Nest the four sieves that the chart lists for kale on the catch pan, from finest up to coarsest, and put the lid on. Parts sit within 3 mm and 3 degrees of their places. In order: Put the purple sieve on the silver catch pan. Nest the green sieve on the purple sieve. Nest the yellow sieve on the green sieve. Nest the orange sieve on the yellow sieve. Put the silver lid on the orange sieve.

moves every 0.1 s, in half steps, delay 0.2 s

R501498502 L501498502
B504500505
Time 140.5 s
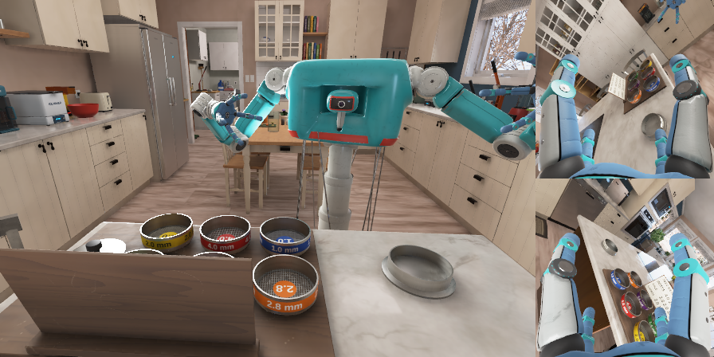C520 R482529465570513430429497429126t500427623i572500623m500572623r428500623e465563557 L629504398401509493493503600126t500573623i573500623m500427623r427500623e694542459

B514500517
R499498496 B526501535
R499500490 L500502492 B537501551
B546502562
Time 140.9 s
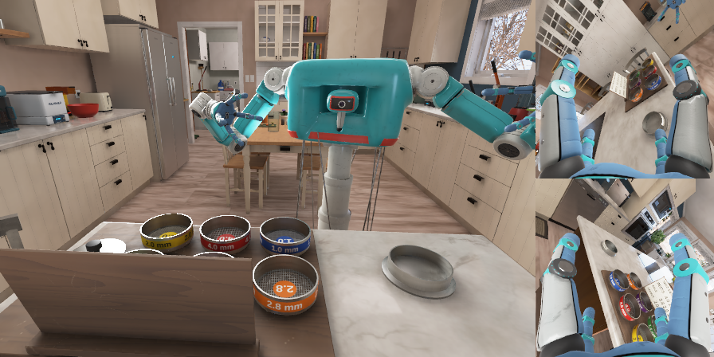C520 R482528459572513431431497427126t500427623i572500623m500572623r428500623e463563552 L631504397401509490490503599126t500573623i573500623m500427623r427500623e694542458

L502498500 B550503570
R502498498 B551504568
B548506559
B539506544
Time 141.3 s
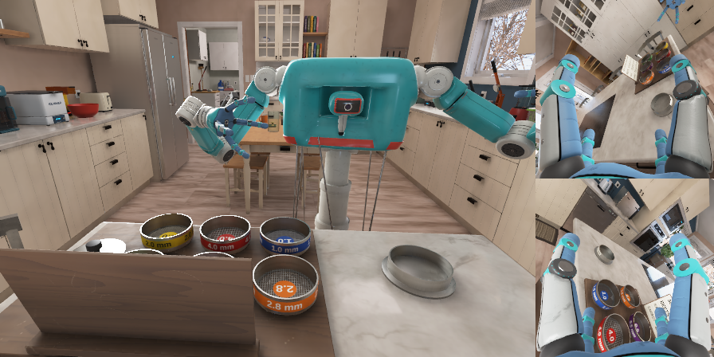C520 R490529423583513446446497416126t500427623i572500623m500572623r428500623e455563515 L648504390405509471472503596126t500573623i573500623m500427623r427500623e698542462

B528507522
L498496504 B515509496
R497496510
L497494508
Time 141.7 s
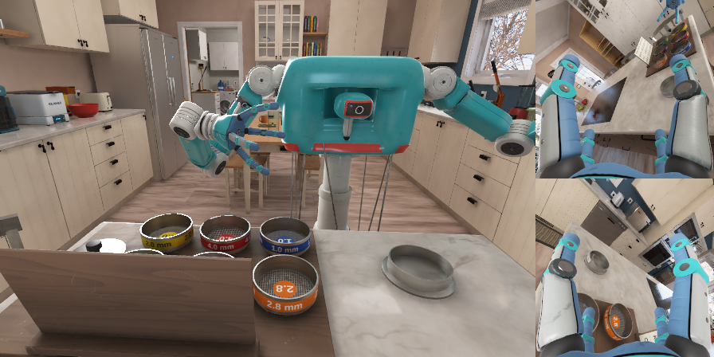C520 R501529396591514460460498408126t500427623i572500623m500572623r428500623e452563477 L663505387410509457457503590126t500573623i573500623m500427623r427500623e701542469

hold
hold
hold
hold
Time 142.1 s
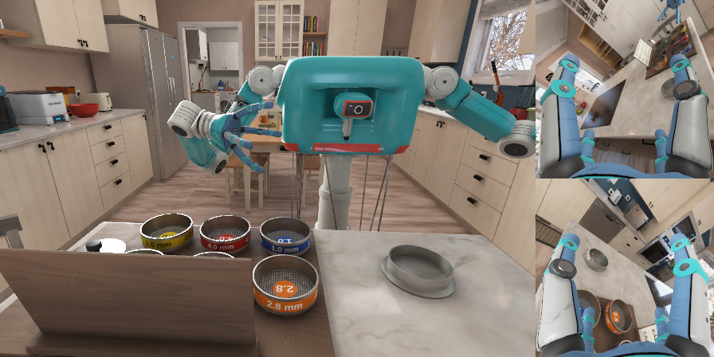C520 R499529398589513457457497410126t500427623i572500623m500572623r428500623e452563479 L660504385409509459460503591126t500573623i573500623m500427623r427500623e701542464

hold
hold
hold
R498498498500500502500 B500500500
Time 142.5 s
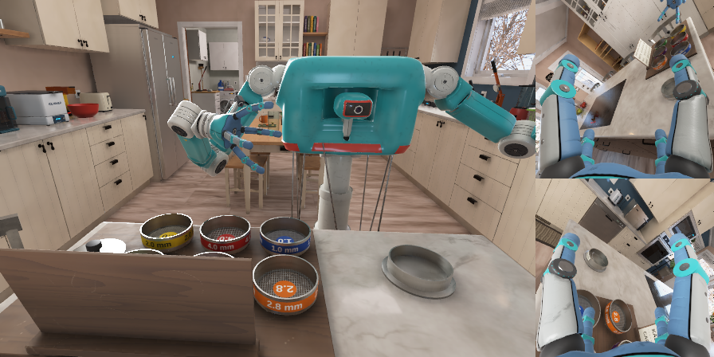C520 R499529398589513457457497410126t500427623i572500623m500572623r428500623e452563479 L660504385409509460460503591126t500573623i573500623m500427623r427500623e701542464

R494502490504502508500
R491508478507506516500
R486514465509508522500
R482518457511508525500
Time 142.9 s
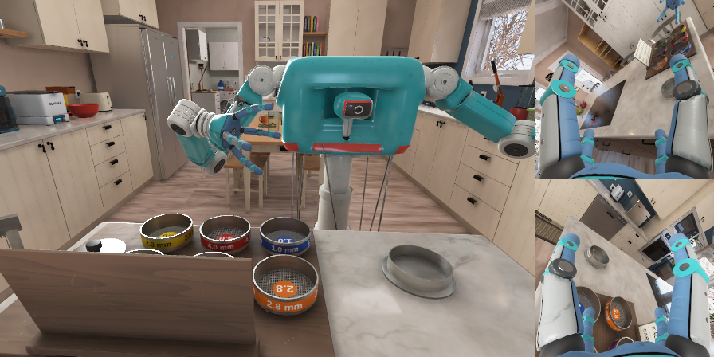C520 R498530396587520456456497410126t500427623i572500623m500572623r428500623e449561477 L660504385409509460460503591126t500573623i573500623m500427623r427500623e701542464

R480520455511508525500
R480520455513508527500
R480518455513508529500
R480518455513510531500
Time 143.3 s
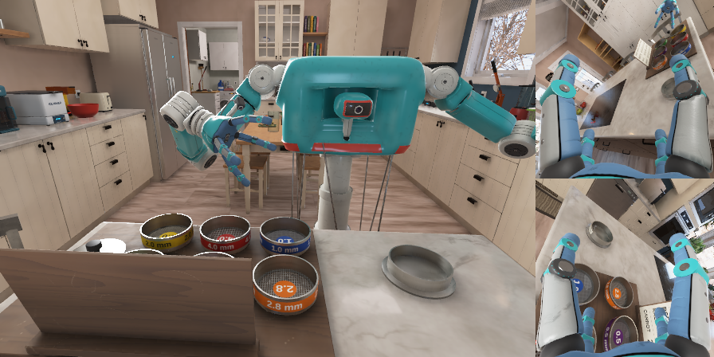C520 R494535387581537454452496413126t500427623i572500623m500572623r428500623e445555472 L660504384409509460460503591126t500573623i573500623m500427623r427500623e701542464

R482520455513510533500
R482522455513510533500
R482522455515510531500
R482522455515510531500
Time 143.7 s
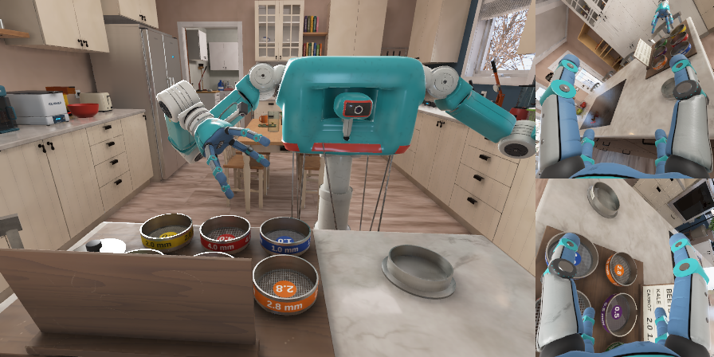C520 R489540377566559454447492415126t500427623i572500623m500572623r428500623e441546463 L660504384409509459460503591126t500573623i573500623m500427623r427500623e701542464

R482522457513510533500
R482524457513510533500
R482526457513510531500
R484528457513510529500
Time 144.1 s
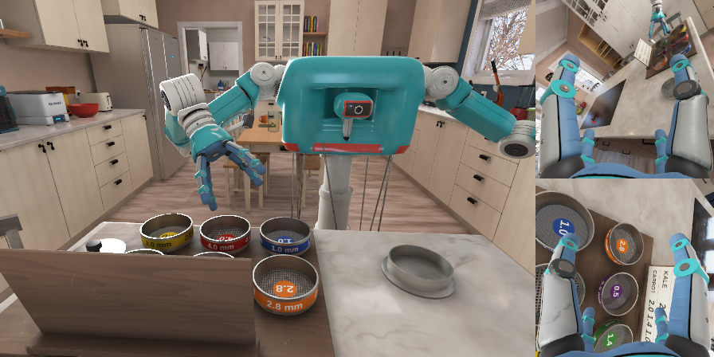C520 R485546367546577457444488418126t500427623i572500623m500572623r428500623e441538453 L660504384409509459460503591126t500573623i573500623m500427623r427500623e701542464

R484530459513510529500
R486532461513510529500
R486534463511508527500
R486536465509508524500
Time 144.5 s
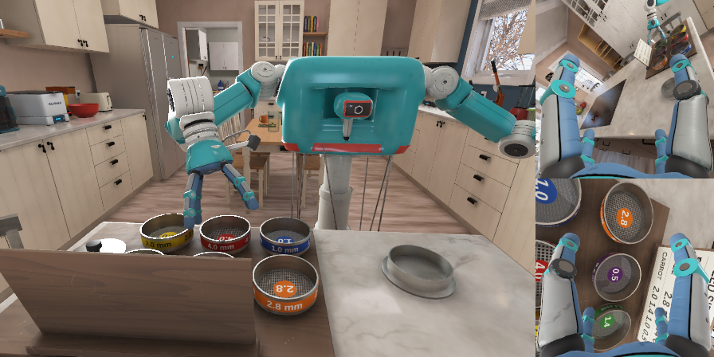C520 R480553357525589462441483421126t500427623i572500623m500572623r428500623e445531443 L660504384409509459460503591126t500573623i573500623m500427623r427500623e701542464

R487536467507506520500
R489534471507504516500
R491528482504502510500
R493522488
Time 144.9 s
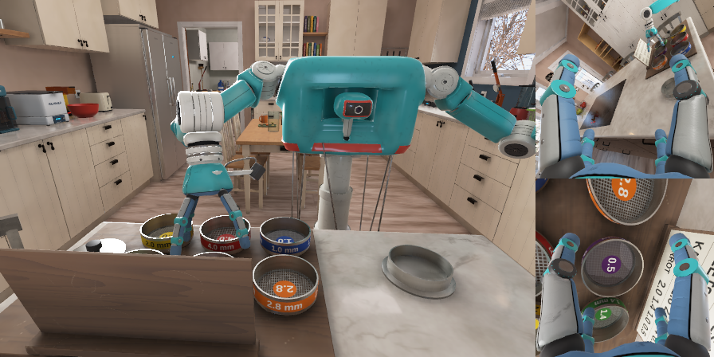C520 R477562350508594468440479423126t500427623i572500623m500572623r428500623e452528435 L660504384409509459460503591126t500573623i573500623m500427623r427500623e701542464

R496512494
R500502500
hold
hold
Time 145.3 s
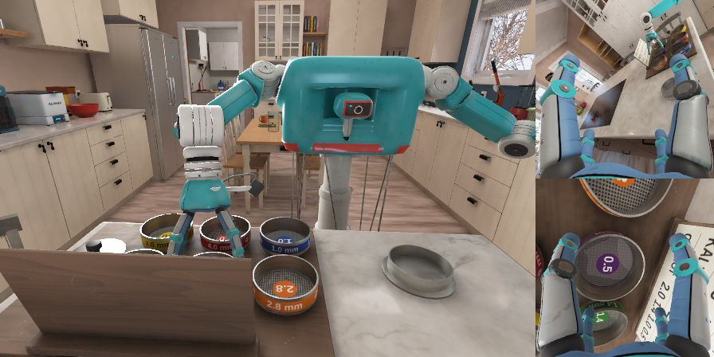C520 R476566347505595469441478423126t500427623i572500623m500572623r428500623e455528432 L659504384409509460460503591126t500573623i573500623m500427623r427500623e701542464

hold
hold
R500494502
hold
